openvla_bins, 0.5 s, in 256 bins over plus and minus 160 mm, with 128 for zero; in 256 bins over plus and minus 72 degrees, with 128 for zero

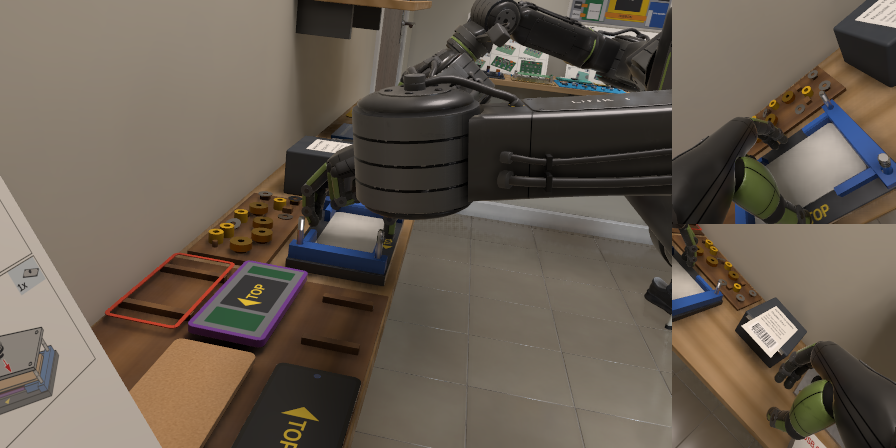R 144 -167 1084, -9 93 35, -99 -7 -8, 30, tips 15 24 125, 24 69 126, 6 69 126, -10 40 66, -21 39 59. L 20 -3 828, -12 92 37, 97 20 -16, 85, tips 15 4 124, 24 -96 125, 7 -96 125, -10 -42 57, -22 -41 52. Base. Camera 327, 10 -93 -35

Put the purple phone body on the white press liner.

128 128 127 128 128 128 80 128 128 128 128 128 128 128 128 128 128 128 128 128 128 128 91 132 52 127 128 127 229 128 126 128 128 128 128 128 128 128 128 130 133 128 130 132 128 128 128
